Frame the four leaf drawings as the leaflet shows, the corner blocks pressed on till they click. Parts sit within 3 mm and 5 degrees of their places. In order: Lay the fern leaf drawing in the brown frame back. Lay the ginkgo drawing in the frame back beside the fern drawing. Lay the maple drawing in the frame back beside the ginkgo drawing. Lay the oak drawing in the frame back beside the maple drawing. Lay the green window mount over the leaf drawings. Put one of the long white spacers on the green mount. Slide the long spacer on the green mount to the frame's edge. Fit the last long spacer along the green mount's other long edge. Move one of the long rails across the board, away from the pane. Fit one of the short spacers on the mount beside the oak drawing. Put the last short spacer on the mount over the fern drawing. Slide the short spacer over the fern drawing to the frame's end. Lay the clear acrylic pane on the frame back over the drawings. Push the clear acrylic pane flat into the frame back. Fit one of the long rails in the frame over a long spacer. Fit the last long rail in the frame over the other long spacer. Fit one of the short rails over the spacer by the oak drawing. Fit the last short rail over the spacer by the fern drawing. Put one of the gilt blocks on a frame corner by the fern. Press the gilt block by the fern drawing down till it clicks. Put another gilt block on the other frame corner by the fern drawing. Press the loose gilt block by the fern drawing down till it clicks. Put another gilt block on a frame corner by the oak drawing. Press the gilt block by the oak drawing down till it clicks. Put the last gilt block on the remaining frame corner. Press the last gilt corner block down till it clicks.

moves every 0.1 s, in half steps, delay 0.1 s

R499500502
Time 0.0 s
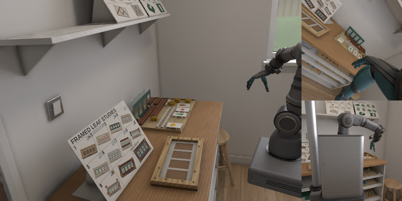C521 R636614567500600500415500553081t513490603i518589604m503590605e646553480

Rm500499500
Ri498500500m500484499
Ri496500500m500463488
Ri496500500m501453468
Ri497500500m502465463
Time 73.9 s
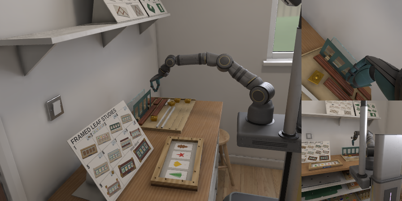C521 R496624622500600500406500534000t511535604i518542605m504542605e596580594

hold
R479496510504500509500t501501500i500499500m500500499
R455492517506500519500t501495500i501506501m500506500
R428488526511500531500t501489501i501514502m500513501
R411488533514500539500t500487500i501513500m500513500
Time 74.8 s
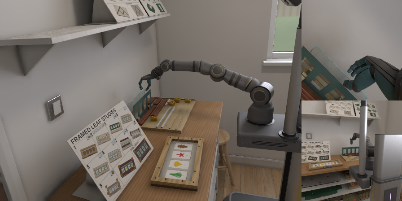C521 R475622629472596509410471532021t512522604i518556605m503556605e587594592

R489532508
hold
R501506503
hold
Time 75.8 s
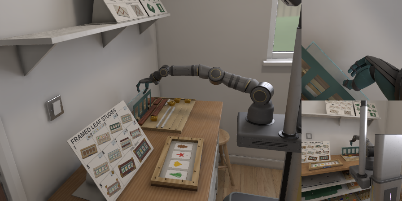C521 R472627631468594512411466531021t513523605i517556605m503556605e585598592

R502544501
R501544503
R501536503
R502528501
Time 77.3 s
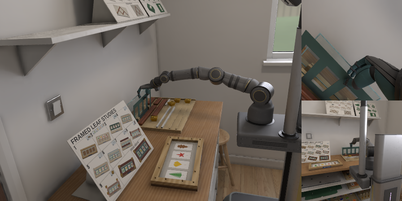C521 R472637631468594511411466531014t513526605i517552606m503553605e586599593

Rt500505500i500494500m500495500
Rt500506500i500494500m500495500
Rt500506500i500494500m500495500
Rm500495500
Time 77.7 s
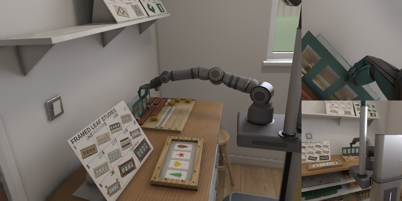C521 R472637631468594511411466531002t513532605i518546606m503547605e586599593

Rt500505498i500495498m500499499
Rt501512495i499492497m500499498
Rt502519492i499490496m500498498
Rt502520491i499490495m500497498
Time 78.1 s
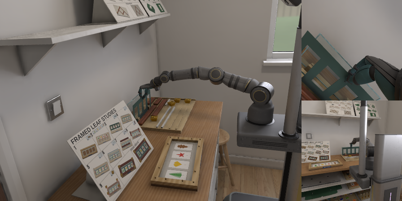C521 R472637631468594511411466531000t513532606i518543606m503544605e586599593

R499490502500500500500t502519492i499491496
R499474502
R499456502
R502446501
R507446499499500497500
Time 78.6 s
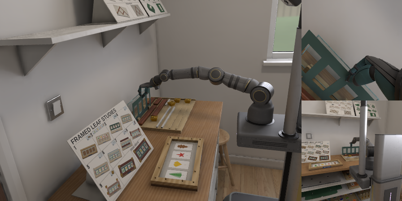C521 R472634631468594511411466531000t513534604i517543605m503545604e585599593

R516452495497500492500
R534462486495500484500t502516494i500489495m501496498
R558474478490500475500
R576486474488500467500
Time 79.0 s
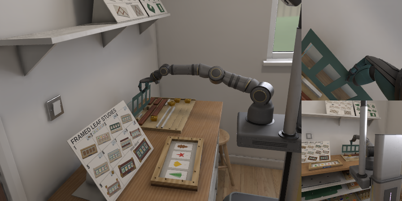C521 R475626630472595510410470532000t513535604i517544606m503545604e586596592

R586492472486500461500
R579494473487500464500
R566496477489500469500
R546498485493500478500
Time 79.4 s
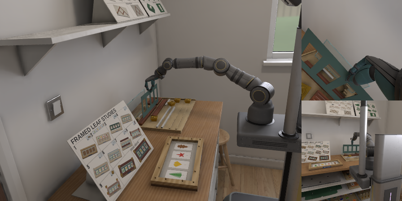C521 R488625625490599504406490533000t513535605i517544605m504545604e592585593

hold
hold
hold
R500498500498500499500
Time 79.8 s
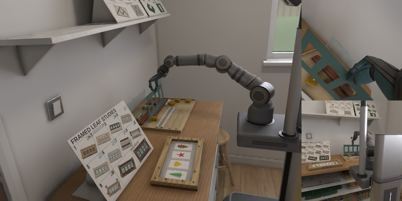C521 R494624623500600501406499533000t513535605i517544605m504545604e594582593

hold
hold
hold
R514506480497498487500
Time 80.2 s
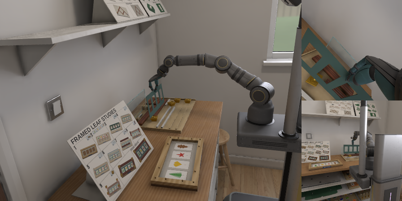C521 R494624623500600500406500533000t513535605i517544605m504545604e594583593

R529514456495498475500e497496492
R545522426489496461500
R555528407487496451500
R563532395484496444500
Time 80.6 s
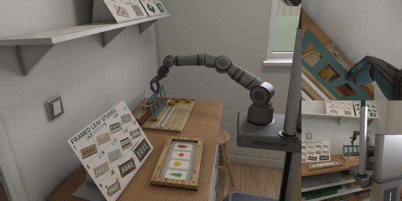C521 R498626617511599497406511532000t513535605i517544605m504545604e594582592

R566534392484496440500
R567536391484496440500
R567538391484494440500
R568538389484494440500
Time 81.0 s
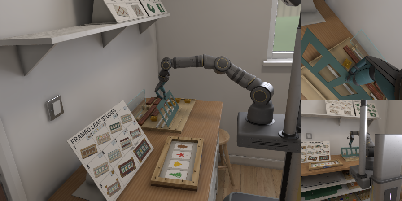C521 R509632600542590490414543528000t513535605i517544605m504545604e590582587

R567538391484494438500
R566538392484496440500
R563536400484496443500
R554528417488496453500
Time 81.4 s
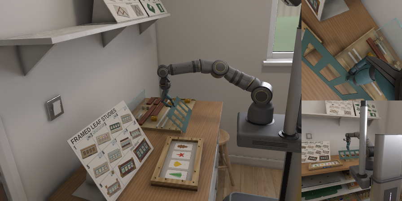C521 R521638581570570485433571520000t513535605i517544605m504545604e585586581

R541522438491496464500
R525512464493498478500
R514506482
Rt502516493i500490496m500495498
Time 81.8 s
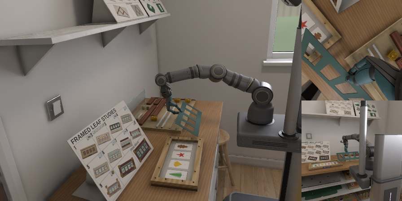C521 R529641569584551483451586515000t513535605i517544605m504545604e582590577

hold
hold
hold
B500506500
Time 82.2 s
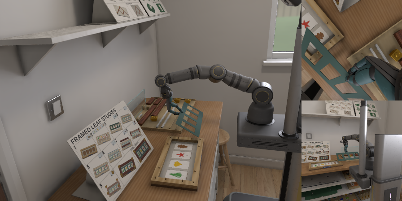C521 R530641568585550482452587514000t513535604i518544606m504544604e582591577

B500517500
B500529500
B500541501
B500550501
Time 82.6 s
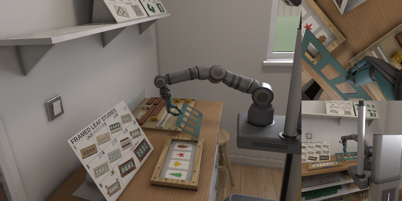C521 R528641563585550482452587514000t513535604i518544605m504544604e580591571

B500558500
B500564500
B500567500
B500568501
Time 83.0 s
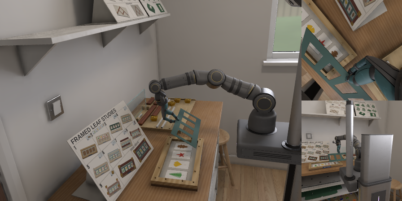C521 R520641541585550482452587514000t513535604i518544605m504544604e572591549

B500566501
B500562500
B500555500
B500547500
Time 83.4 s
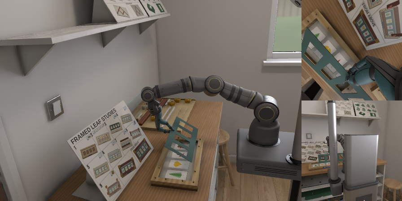C521 R511641514585550482452587514000t513535604i518544605m504544604e563591523

B500537501
B500525501
B500513500
hold
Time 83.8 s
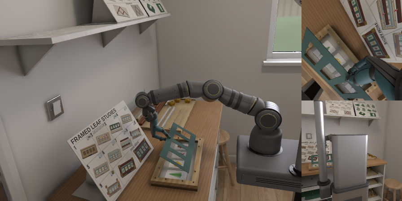C521 R506641498585550483452587514000t513535604i518544605m504544604e558591508

hold
hold
hold
R499498502
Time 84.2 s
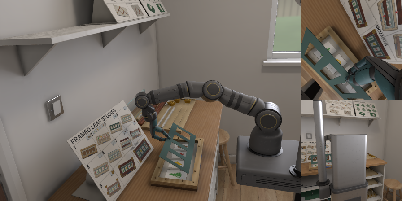C521 R506641498585550482452587514000t513535604i518544605m504544604e558591507

R498500504
R498508504
R499518502
R501518503
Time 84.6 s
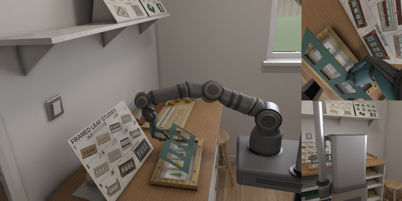C521 R506642498585550482452587514000t513535604i518544605m504544604e557591507

hold
hold
hold
R500498500
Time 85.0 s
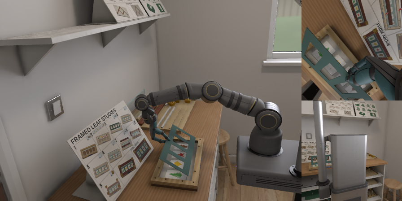C521 R506644498585550482452587514000t513535604i518544605m504544604e557592507

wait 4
R504506500505500498500
R509514500510500498500t503516493i499491496m500494497
R510524498510500498500
R510530498
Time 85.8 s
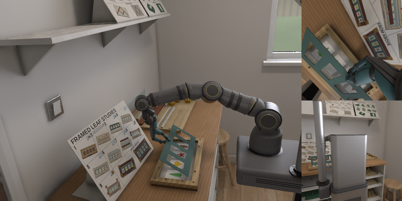C521 R506645498585550483452587516000t513535604i518544605m504544604e557591507

R505526498
R503516499
R500506496
R498502495
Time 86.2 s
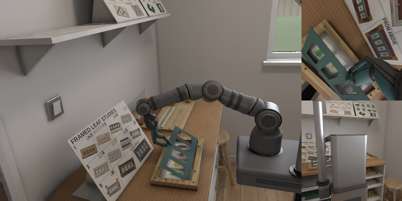C521 R507649498585550485453586518000t514534604i518543605m503543604e558591507

R498500495
R499502497
R500506500497500501500
R502510501
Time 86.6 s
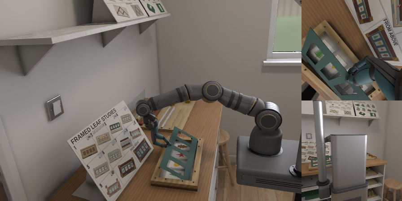C521 R507650497585550485453586518000t514534604i518543605m503543604e557591507

R503512504495500502500
R503512504495500502500
R505508503
R509504500
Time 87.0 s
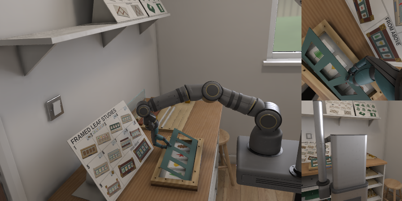C521 R507651497585550484452586516000t514534604i518543605m503543604e558592508

R512500499
R513498500t501516493m501496497
hold
hold
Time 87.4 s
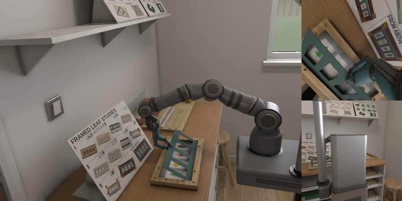C521 R509652497585550483452586515000t514534604i518543605m503544604e559590509

hold
R502500501
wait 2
Rt500494500i500499500m500499500
Rt499489502i500499500m500499500
Rt500486502i500500499m500501500
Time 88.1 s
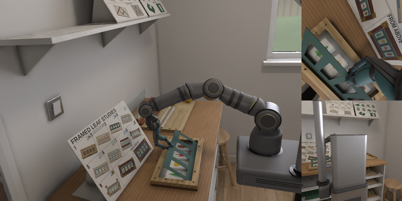C521 R509652497585550483452586515000t513532604i518543605m504544603e559589509

Rt500486501i500501500m500501500
Rt499489500i500501500
Rt498490499
Rt497490499
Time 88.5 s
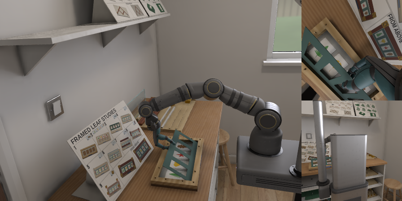C521 R509652497585550483452586515015t513516606i518544605m504544603e559589509

Rt498491499
Rt499495499
hold
hold
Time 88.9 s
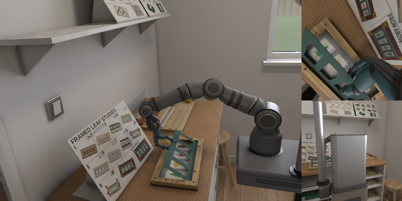C521 R509652497585550483452586515024t511507605i518544605m504544603e559589509

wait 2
R498504504500502509500
R495510504501504516500
R492514507501504525500
R490516506502504528500
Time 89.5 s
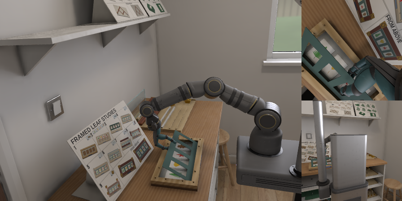C521 R508653497582555482448584516024t511507604i518544605m504544603e560588510

R490516506502504530500
R491516504502504530500
R494512504504504531500
R495510504505502530500
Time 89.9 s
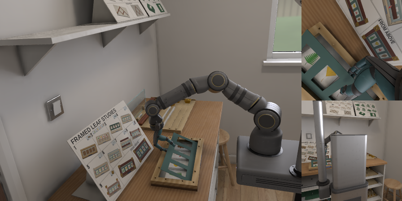C521 R506657498571568481435573518025t511507604i518544605m504545603e565582512

R496508503507500530500
R496508503508500529500
R497508501510500530500
R499508502510500530500
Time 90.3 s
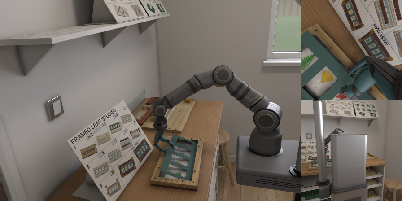C521 R505659498558580484423560521025t511507604i518544605m504545603e570576512

R499506502509500531500e533468497
R500506500507500530500
R499504502507500530500
R500506500508500529500
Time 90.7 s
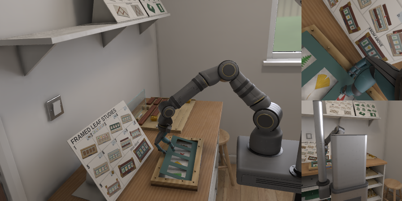C521 R504660499543589488414545524025t511507604i518544605m504545603e575570511

R499506502508500529500
R499508502508500529500
R488504505507500526500
R481502506507500522500
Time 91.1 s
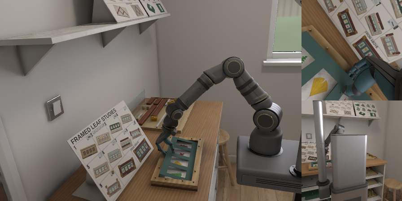C521 R504662499528596493408529526025t511507604i518544605m504545603e579566508

R481498506503500515500
hold
hold
Rt499499500
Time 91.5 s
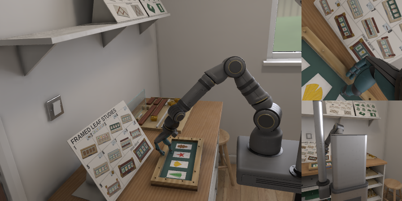C521 R501662500520598495406520526025t511507604i518544605m504545603e580565506

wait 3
R502488501
R502478501
R502470501
R499472502
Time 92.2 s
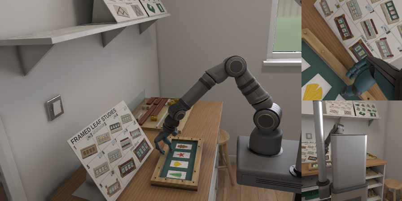C521 R501660500520598495406520526025t510506604i518544605m504545603e581564506

R499482502
hold
hold
hold
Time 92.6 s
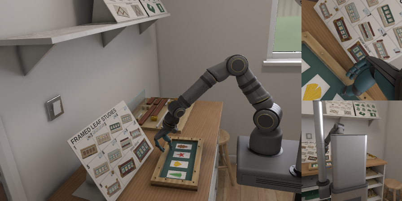C521 R501657500520598495406520526025t510506604i518544605m504545603e583563506

Rt501501500i500503500m500503501
Rt502504500i500509501m500509501
Rt502502500i500512500
Rt502496500i500514500m499516501
Rt501490500i500515500m499519501
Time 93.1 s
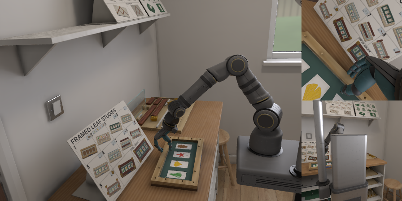C521 R501657500520598495406520526032t511509604i518553605m504553604e583563506

Rt501485500i500519501m499521501
Rt501486499i500521500m500515501
Ri500521499m500518500
Rt500495499m500515500
